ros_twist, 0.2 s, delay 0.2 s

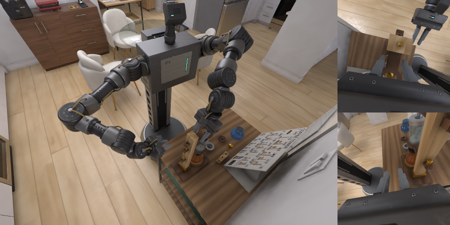R 458 -255 209, -7 80 -59, 100 9 -1, 24. L 556 -147 348, 2 -35 -94, -100 -8 1, 45. Base. Camera 795 -466 953, -54 34 -77, 52 86 2

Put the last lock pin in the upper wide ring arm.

right_twist: {linear: {x: -0.026, y: 0.103, z: -0.048}, angular: {x: 0.09, y: -0.01, z: -0.41}}
right_gripper: {position: 0.029}
left_twist: {linear: {x: -0.008, y: 0.080, z: 0.106}, angular: {x: 0.00, y: 0.00, z: 0.09}}
left_gripper: {position: 0.045}
cmd_vel: {linear: {x: 0.000, y: 0.000}, angular: {z: 0.00}}
